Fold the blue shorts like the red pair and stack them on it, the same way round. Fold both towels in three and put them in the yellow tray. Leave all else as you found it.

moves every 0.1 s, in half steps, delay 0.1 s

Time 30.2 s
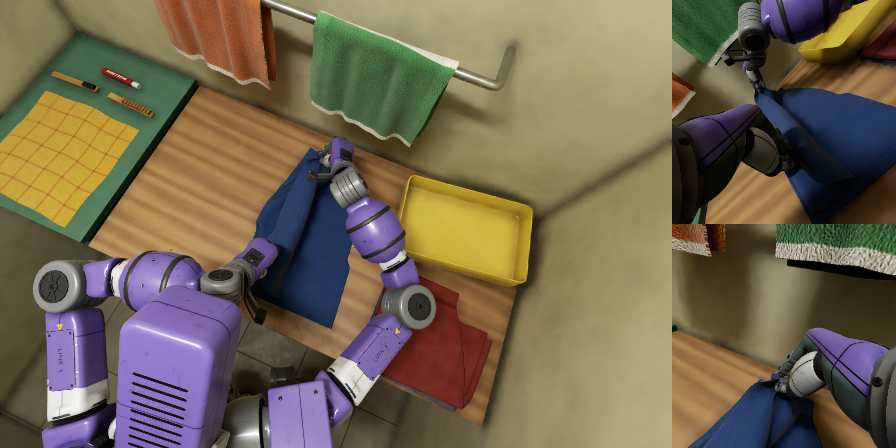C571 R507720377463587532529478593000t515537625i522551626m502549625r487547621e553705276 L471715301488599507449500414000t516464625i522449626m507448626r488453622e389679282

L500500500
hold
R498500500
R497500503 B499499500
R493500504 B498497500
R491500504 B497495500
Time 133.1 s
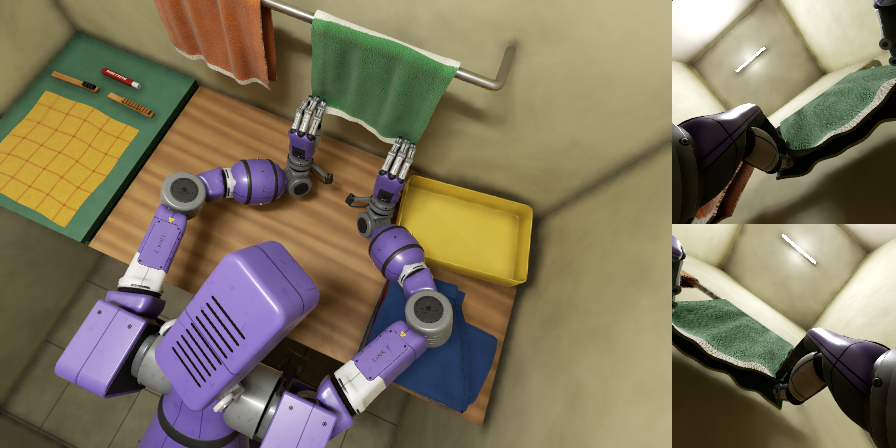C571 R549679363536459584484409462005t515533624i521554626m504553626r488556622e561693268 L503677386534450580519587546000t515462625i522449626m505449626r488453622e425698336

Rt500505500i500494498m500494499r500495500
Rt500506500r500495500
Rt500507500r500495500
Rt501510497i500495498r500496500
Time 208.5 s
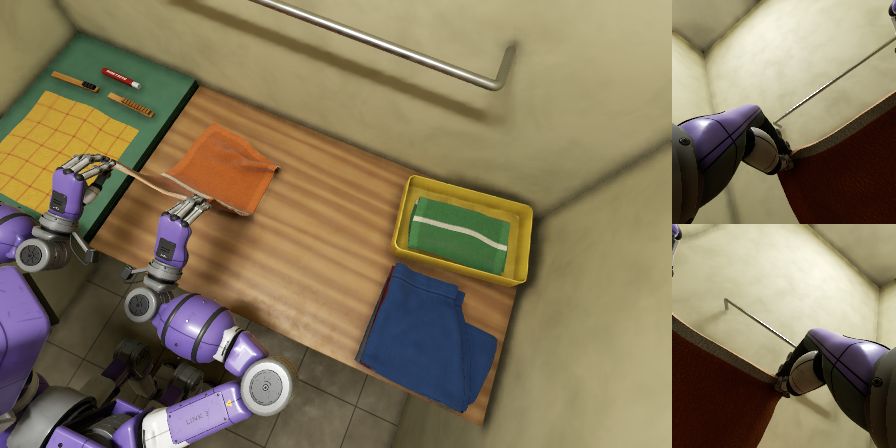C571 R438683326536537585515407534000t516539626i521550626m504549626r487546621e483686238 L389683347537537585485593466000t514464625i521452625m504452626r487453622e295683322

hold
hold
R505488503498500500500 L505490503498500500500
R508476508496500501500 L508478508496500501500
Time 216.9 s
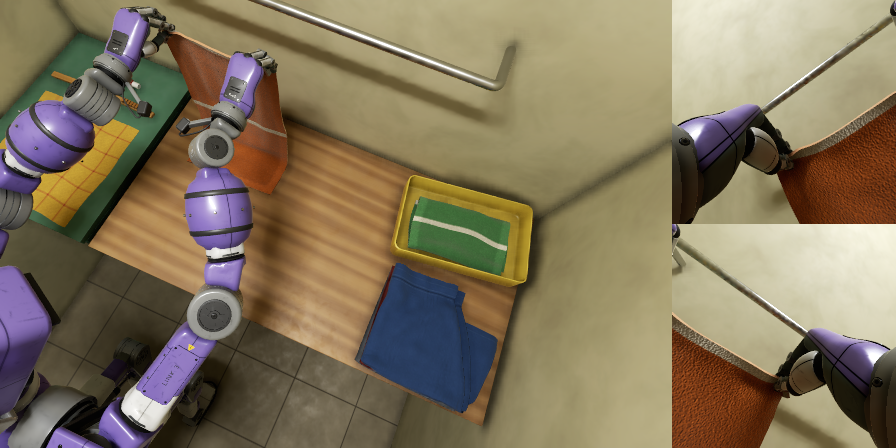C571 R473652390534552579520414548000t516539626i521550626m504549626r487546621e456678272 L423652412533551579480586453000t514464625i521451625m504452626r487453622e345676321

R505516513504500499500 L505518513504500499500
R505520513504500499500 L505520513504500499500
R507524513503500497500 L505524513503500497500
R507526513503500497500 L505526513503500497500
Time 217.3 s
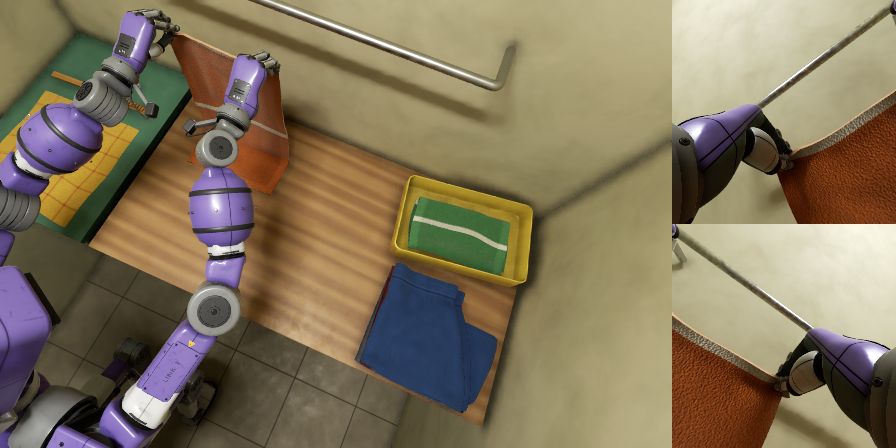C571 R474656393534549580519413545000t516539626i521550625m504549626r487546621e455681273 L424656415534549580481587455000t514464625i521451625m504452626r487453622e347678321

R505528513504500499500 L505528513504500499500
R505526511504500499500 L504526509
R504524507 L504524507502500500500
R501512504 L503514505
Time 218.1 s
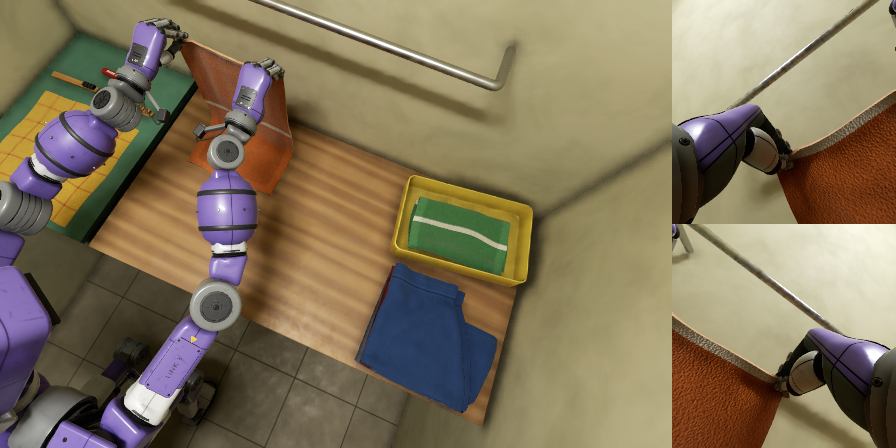C571 R475662396534547581519412543000t516539626i521550625m504549626r487546621e454685275 L425662417534547581481588457000t514464625i521451625m504452626r487453622e349682321

hold
R498506492 L496506493498500500500
R495512487498500500500 L493512487496500501500
R494518483496500501500 L492518483496500501500
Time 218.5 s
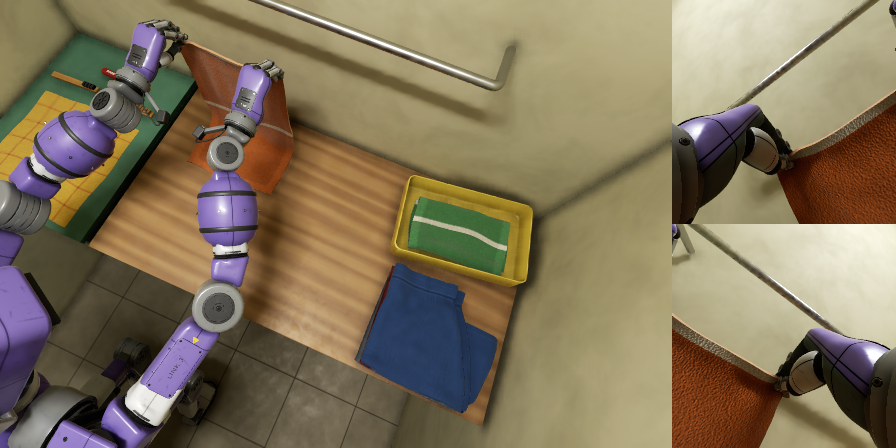C571 R475664394534548581519412544000t516539626i521550625m504549626r487546621e456687274 L425664416534548581481588456000t514464625i521451625m504452626r487453622e346684322

R491520482495500503500 L491518482496500501500
R491522480495500503500e524506482 L491522480495500503500
R491522480494500501500 L491522480495500503500
R490524478494500501500 L489524478494500501500
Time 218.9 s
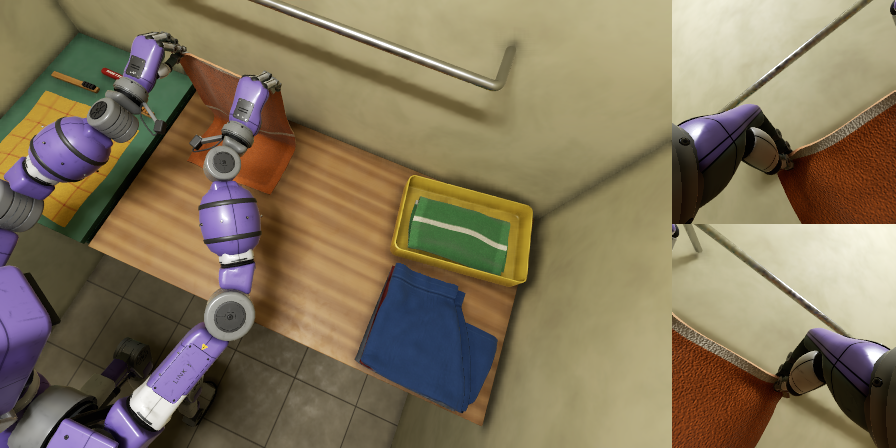C571 R473669390534551579520414547000t516539626i521550625m504549626r487546621e461689269 L423668411533551579480586453000t514464625i521451625m504452626r487453622e340687324

R490526478495500503500 L489526478494500501500
R490526476495500503500 L490526476495500503500e471506507
R488526474492500502500 L490528476493500504500
R487530472492500502500 L488530474493500504500
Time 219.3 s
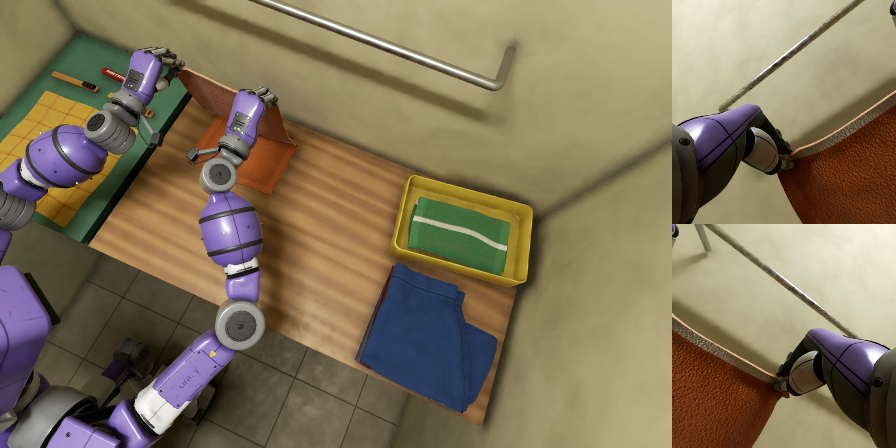C571 R470675384533556576522417551000t516539626i521550625m504549626r487546621e466692265 L420675406532556577478583449000t514464625i521451625m504452626r487453622e333689326

R487530472493500504500 L487530472493500504500
R487532472493500504500 L487532472492500502500
R489532472493500504500e518506479 L487530472492500502500
R489534470493500504500 L487532470491500504500
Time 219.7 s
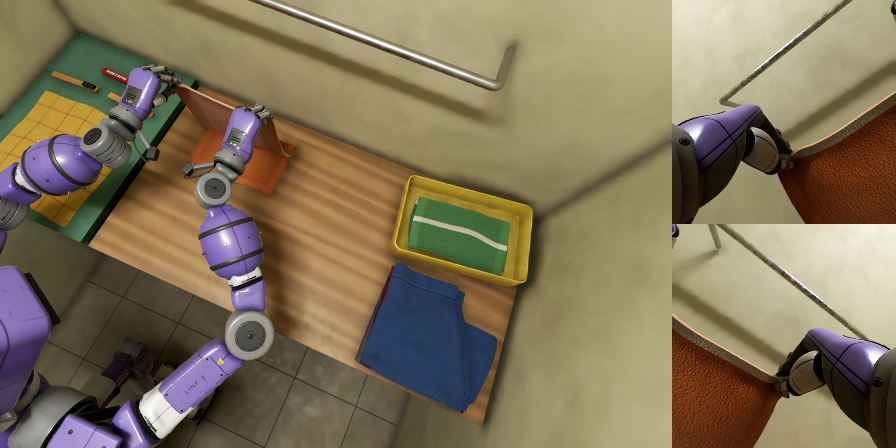C571 R468682378532560573524420555000t516539626i521550626m504549626r487546621e470695260 L417682399531560573477580444000t514464625i521451625m504452626r487453622e327693327

R487532470493498504500 L487534470491500504500
R487536470491498504500 L487536470493500504500
R486536468491500504500 L486536468493500504500
R486534468491500504500 L486534468491500504500e480506501
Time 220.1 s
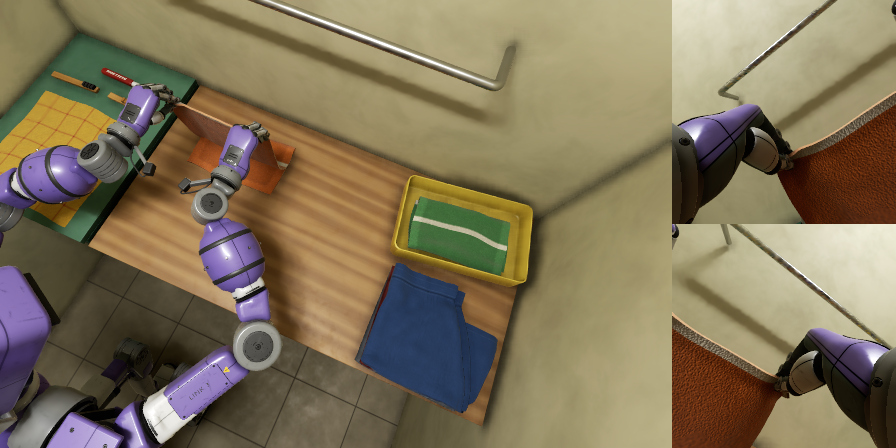C571 R465690371529565570526424560000t516539626i521550626m504548626r487546621e474698256 L414690392530565570475576440000t514464625i521451625m504452626r487453622e322696327

R486536468490500502500 L486536468491500504500e482504500
R486538468490500502500 L486536468491500504500e479510499
R486536468493500504500 L486538468491500504500e481512498
R484538467493500504500 L486538466493500504500e481512498
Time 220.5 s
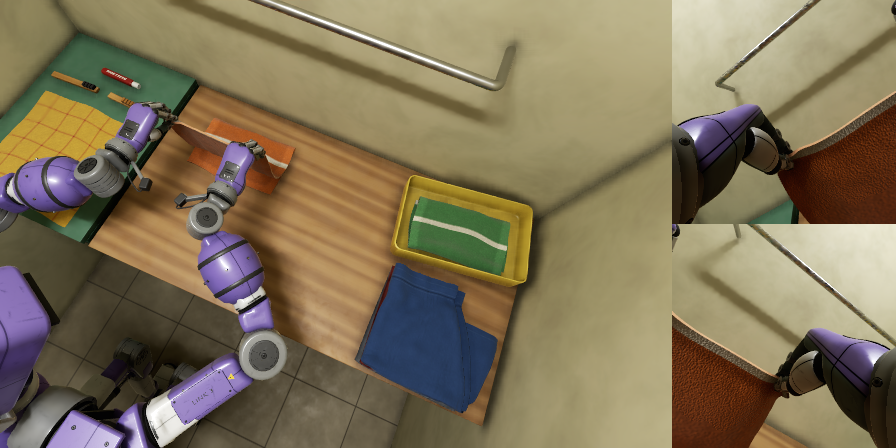C571 R461698364528570566527429565000t516539626i521550626m504548626r487546621e476700251 L411698385528571565472571435000t514464625i521451625m504452626r487453622e318698327

R486536466491500504500 L486538468493500504500
R486538466491500504500 L486538466491500504500
R486538468493500504500 L486536468492498502500
R486536468493500504500e510504481 L486538468493500504500
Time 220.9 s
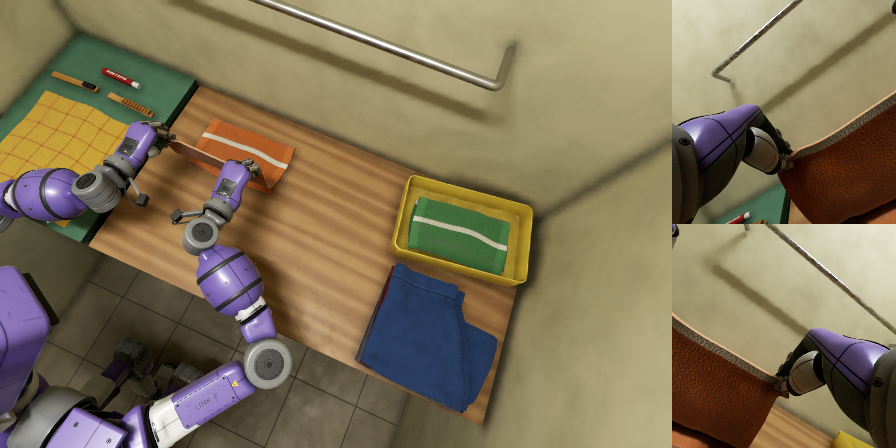C571 R458706356526574561529433568000t516539626i521550626m504548626r487546621e478703247 L408706377526575561471567431000t514464625i521451625m504452626r487453622e314702326

R486536468493500504500 L486536468493500504500
R486536468492500502500 L486536468493500504500
R486536468492500502500 L486534468493500504500e487508497
R487536470493500504500 L486536468493500504500e487506497
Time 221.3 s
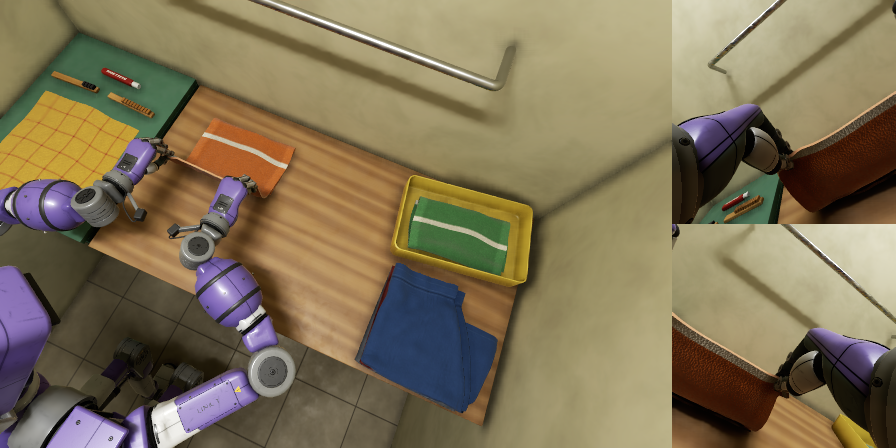C571 R455715349525578557531438572000t516539626i521550626m504548626r487546621e480705243 L405715370524578557469562428000t514464625i521452625m504452626r487453622e311705326

R487536470493500504500 L487536470492500502500e489510497
R487534472493500504500 L487536472492500502500
R487534472493500504500 L488534474493500504500
R489534472492500502500 L488534474493500504500
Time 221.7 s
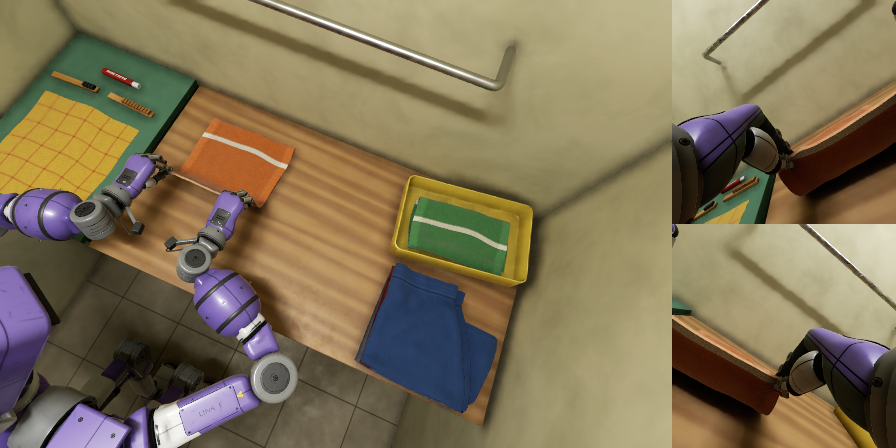C571 R452723342523582553532442575000t516539626i521550626m504548626r487546621e481708239 L402723363522582553468557424000t514464625i521452625m504452626r487453622e308708325

R490532474494500501500 L490532474495500503500
R488532476495500503500 L490532476497500503500
R489532478495500503500 L490530476496500501500
R490530478 L490530476494500501500
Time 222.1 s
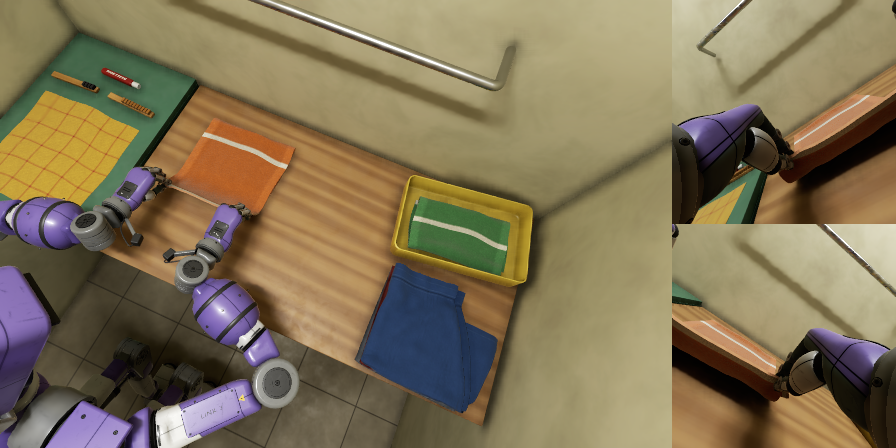C571 R450730336521584550533446577000t516539625i521550626m504548626r487546621e482710236 L400730358521584550467554423000t514464625i521452625m504452626r487453622e306712324

R492528477496500501500 L491530480e493506498
R490528478 L491528480497500503500
R491526482496500501500e502502491 L491524482
R492524483 L491524482496500501500
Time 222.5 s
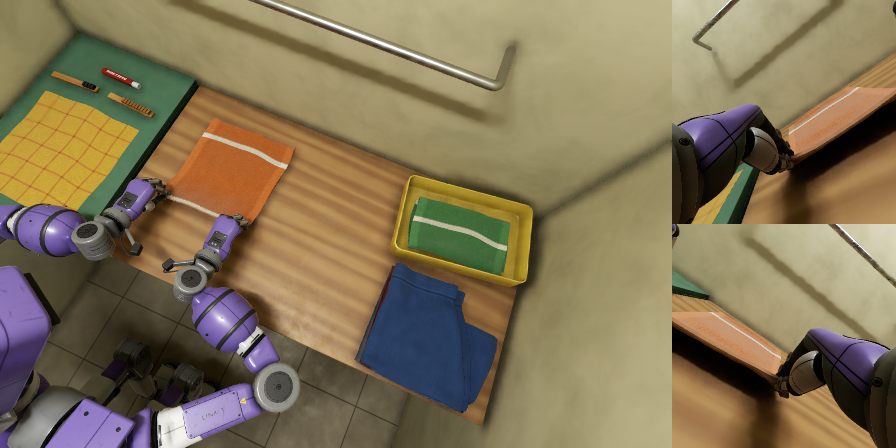C571 R448736331521585548534448578000t516539625i521550626m504548626r487546621e482712234 L398736353520585548467552421000t514464625i521452625m504452626r487453622e305714323

R492522483497500503500 L492524483
R494522485 L494522485498500500500
R495518487 L495518487499500502500
R496510493498498500500 L496510493499500502500
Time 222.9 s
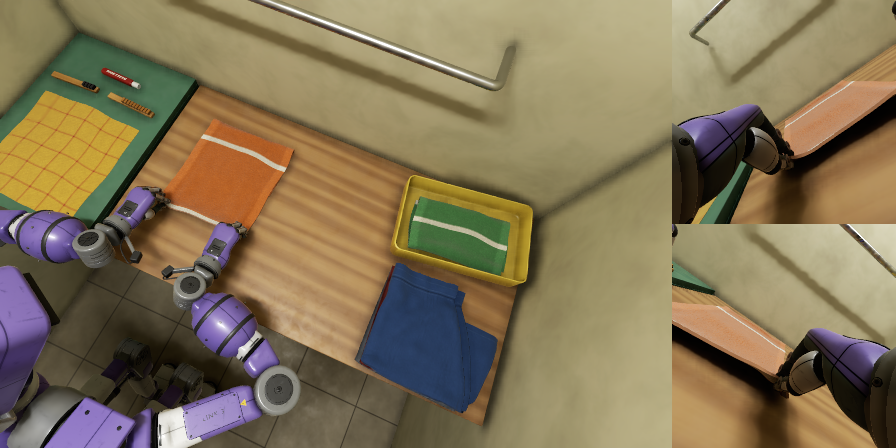C571 R446741328520586547534449579000t516539625i521550626m504548626r487546621e482714232 L396741349519586547466550420000t514463625i521452625m504452626r487453622e304716322

hold
hold
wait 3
R500496498t504535482i499484492m501493495r499505502 L501496498t506464482i498517491m500508494r499495501
R497492497t501508496i500509501m500513501r498520503 L501492496t503490496i500491502m499487500r499482502
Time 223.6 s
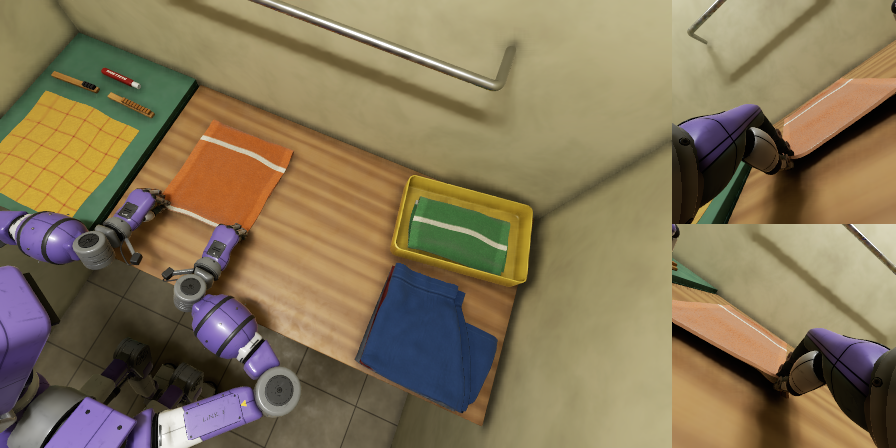C571 R446741328519587546534450580000t516539625i521550626m504548626r487547621e482714232 L396741349519587546466550420000t514463625i521451625m504452626r487453622e304716322

R497490495500502500500t499477500i501532502m500530502r499536502 L499490496500500498500t501521500i500468502m500467500r499467501
R497490497t499467500i502534500m500537501r501533499 L497488497t502534500i500466500m501466500r500467499
R499490496t499465500i501526498m500526498 L497488497t501534500i500473498m502477499r501479498
R499490496t500483499i500510498r501509498 L499490496t500516499m501489499r501489498
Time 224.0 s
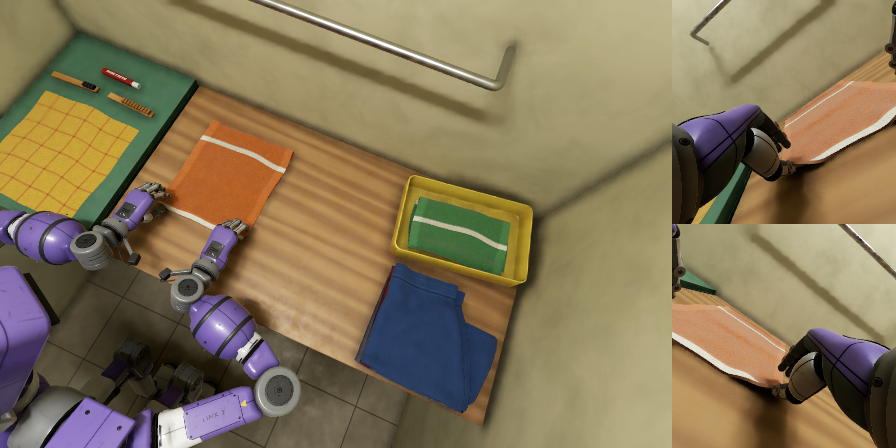C571 R446739327520587546534450579050t515517625i521582627m504581627r487583623e482713232 L396739348520587546467550420051t515485625i521420627m503419626r486419623e304716322

R499490496498500500500 L499490496t500504499r501496499
R497490497 L499490496498500500500
R497490497498500500500 L499490496496500501500
R499490496498500500500 L499490496
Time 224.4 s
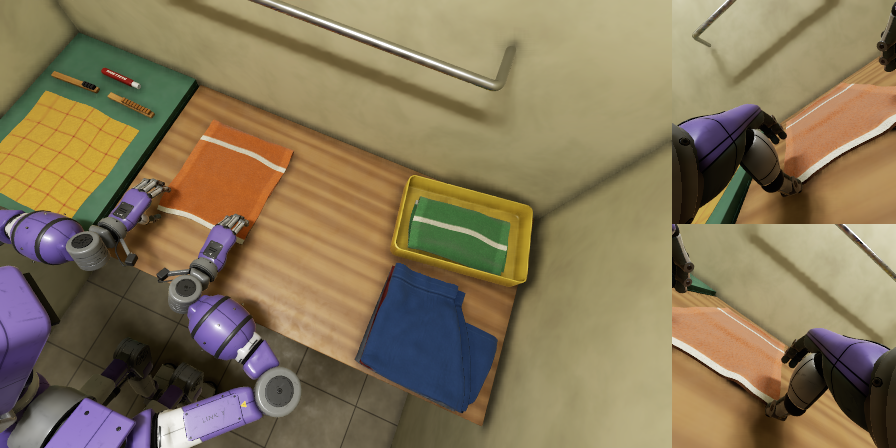C571 R445737326520587545534451580067t515506624i521587626m504588625r487588622e483712232 L396736347520587545467549420066t515494624i521413625m504412626r487412621e304715322

R499490496496500501500 L499490496499500502500
R499490496 L499490496497500503500
R497490497499500502500 L499488496
R499490496499500502500 L497490497498500500500
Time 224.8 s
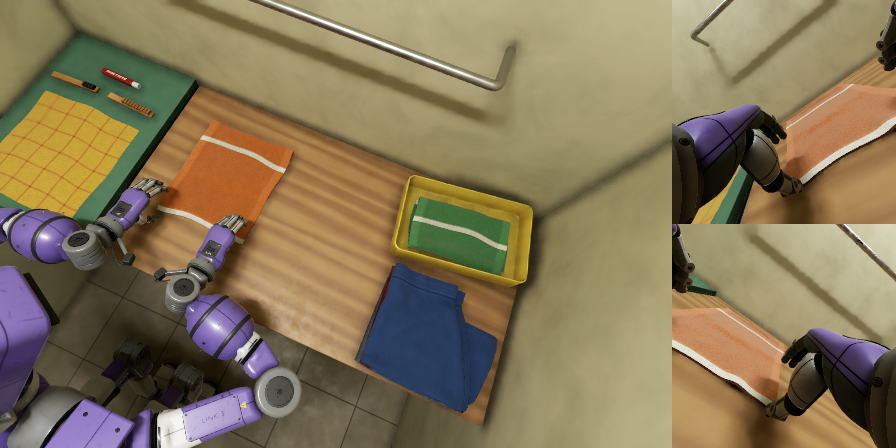C571 R445734325519588543535453581067t515506624i521587626m504588625r487588622e483711232 L395734346518588543466547419066t515494624i521413625m504412626r487412621e304713323

R499490496496500501500 L497490497498500500500
R499490496 L497490497496500501500e499486504
Re502488501 L500494498
R500498500
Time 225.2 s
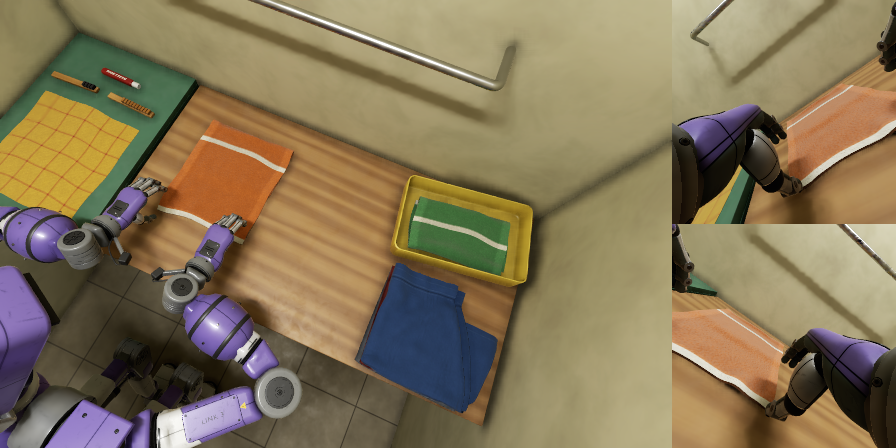C571 R445732324518589542535454582067t515506624i521587626m504588625r487588622e483709233 L395732346518589541466545418066t515494624i521413625m504412626r487412621e304711323

hold
hold
hold
hold
R501494514495502503500 L509496512497504503500
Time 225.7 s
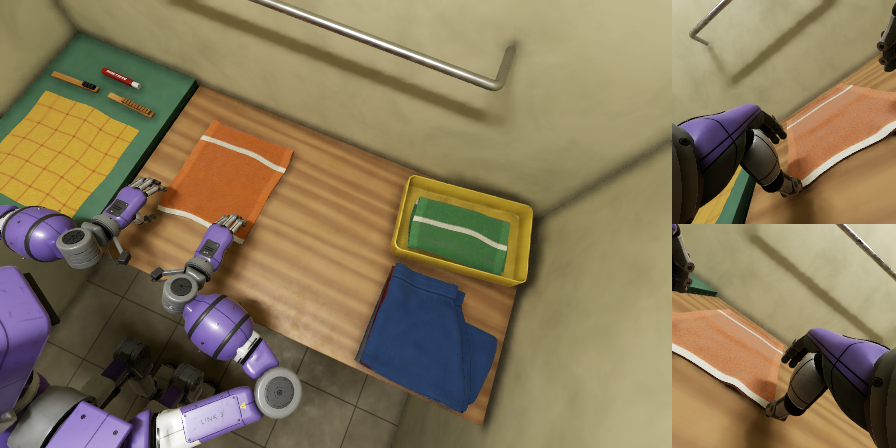C571 R445732324518589542535454582067t515506624i521587626m504588625r487588622e483708233 L395732346518589541466545418066t515494624i521413625m504412626r487412621e304711323

R505490530491502504500 L516490525491506506500
R507490539487504507500 L520490532487508507500
R509490545485506508500 L523490538487508507500
R510490549483506508500 L526490541485508508500
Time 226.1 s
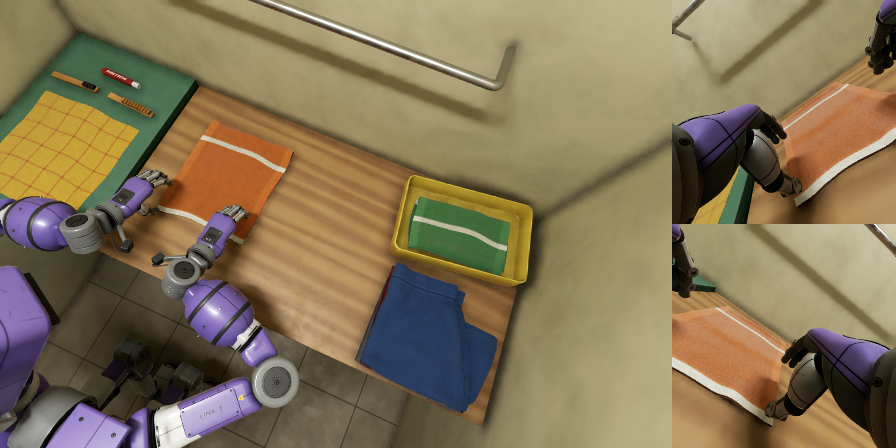C571 R446730332515593533540464584067t515506624i521587626m504588625r487588622e481707241 L399730352515593533459536416066t515494624i521413625m504412626r487412621e307708324

R511490553483506508500 L527492545483510508500
R515494554483506508500 L527494551483512508500e524476506
R518498555482506509500 L527498553482510511500
R523500560483504508500 L526502557483506508500
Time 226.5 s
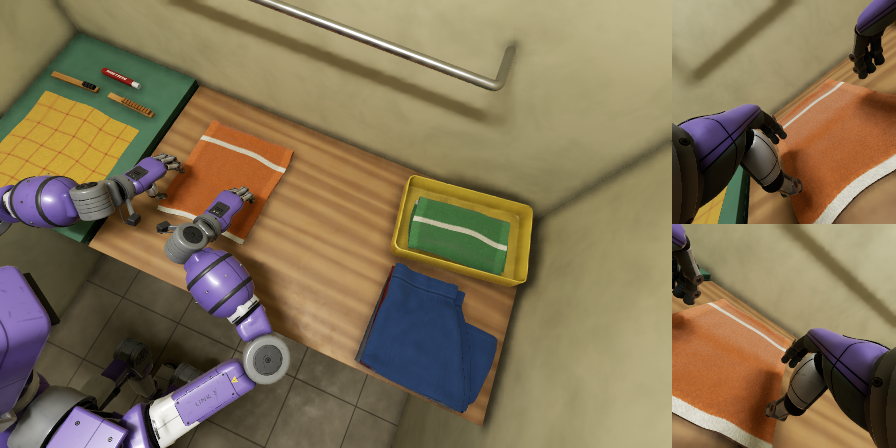C571 R449729343510598519545479587067t515506624i521587626m504588625r487588622e475704252 L405729362510598519450521416066t515494624i521413625m504412626r487412621e313703326

R528506565486500510500e472484546 L528504563487502507500
R528512565487500507500 L528512565487500507500
R528516563489500507500 L528518563487500507500
R524520556489500507500 L524522558489500507500
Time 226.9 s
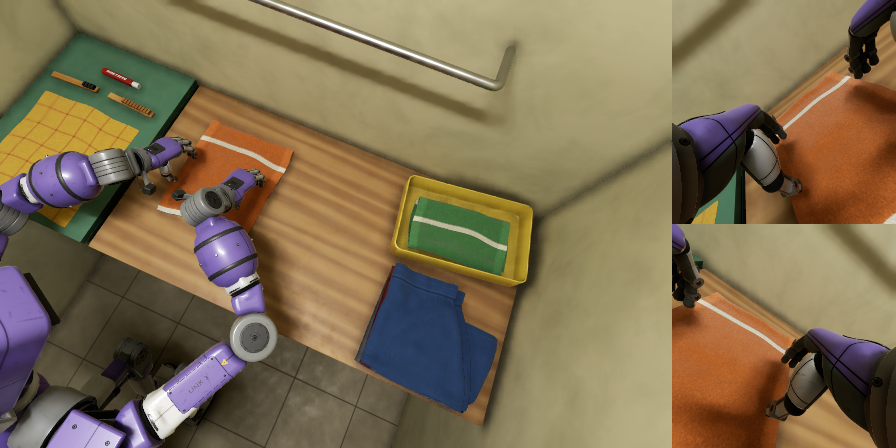C571 R454732358503600507547492588067t515506624i521587626m504588625r487588622e468701263 L411732376505600507448509415066t515494624i521413625m504412626r487412621e326701327

R521524544491500504500 L517524545491500506500
R513526528493500504500 L511524528491500506500
R507528513495500503500 L505526513495500505500
R503530503496500501500 L503530503499500502500
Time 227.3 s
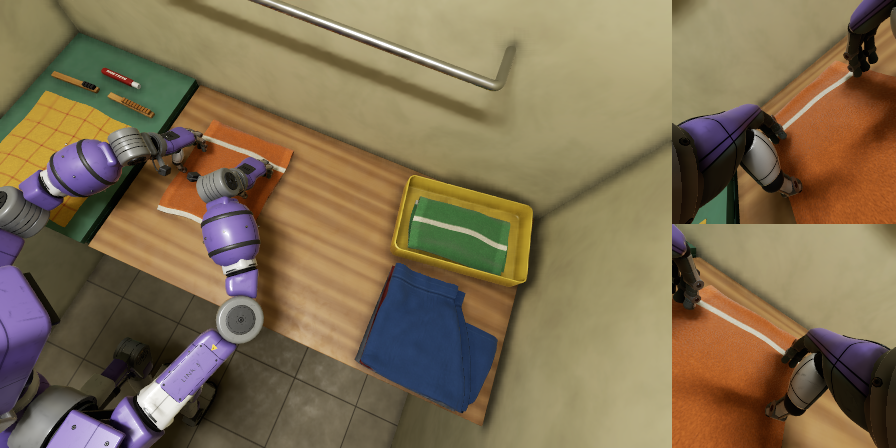C571 R457737364499600500547500588067t515506624i521587626m504588625r487588622e462701269 L413737383500600500448500415066t515494624i521413625m504412626r487412621e335701325

R500532502 L500532502
R500520502 L498522500
R500506500
hold
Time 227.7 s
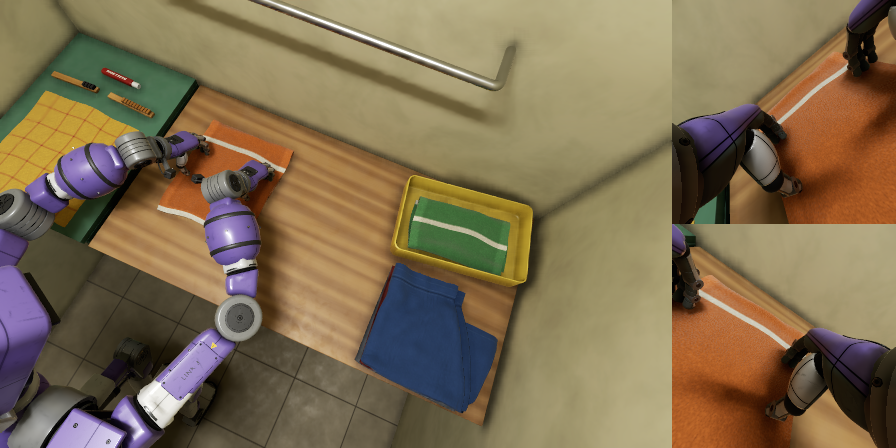C571 R457741364500600500547500588067t515506624i521587626m504588625r487588622e461703269 L413742383500600500448500415066t515494624i521413625m504412626r487412621e335703325

hold
R500502500 L500502500
R500510500 L500510500
R500518498 L500518500
R500520498 L500520498
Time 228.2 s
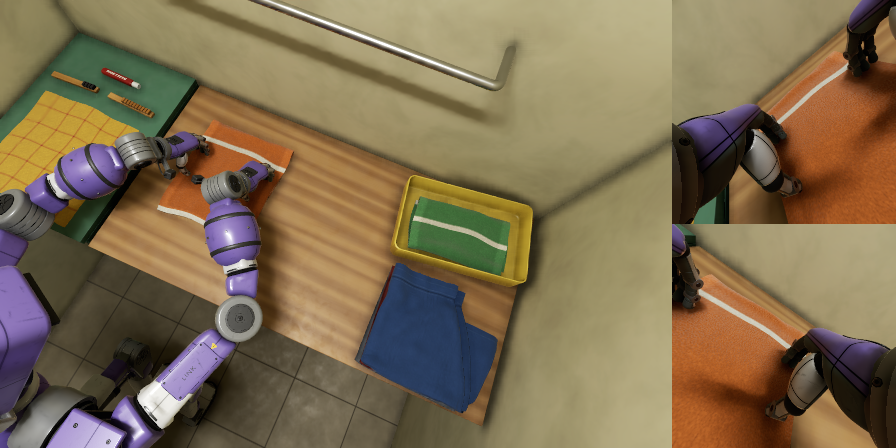C571 R457743364500600500547500588067t515506624i521587626m504588625r487588622e461705269 L413743383500600500448500415066t515494624i521413625m504412626r487412621e335704325

R500516498 L500516498
R500512498m500499500 L500512500
L500512500m500501500
hold
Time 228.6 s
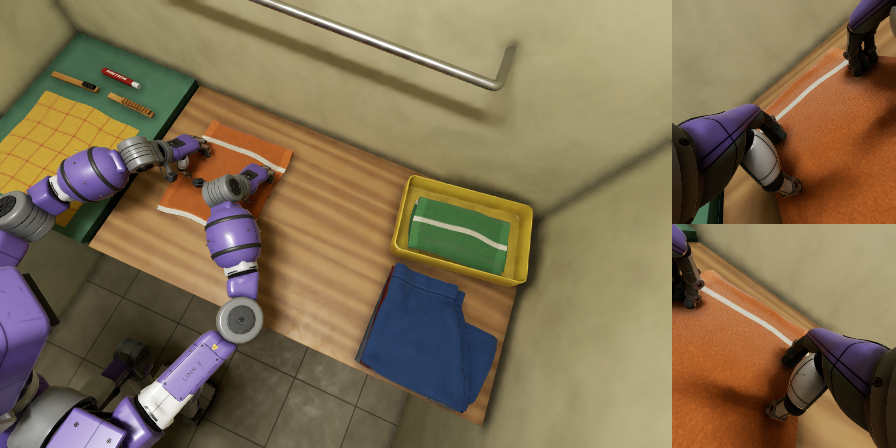C571 R457745364500600501547499588067t515506624i521588626m504588625r487588622e462706268 L413745382501600501448501415067t515494624i521412625m504412625r487412621e335705325

R500510500
hold
Ri500499500m500498501 Lm500501500
Li500501500
Rr501499500
Rr501500500
Ri501499500
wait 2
Rt500505500i500495500m500495500r500495500 Lt500494500i500506500m500505500r500505500
hold
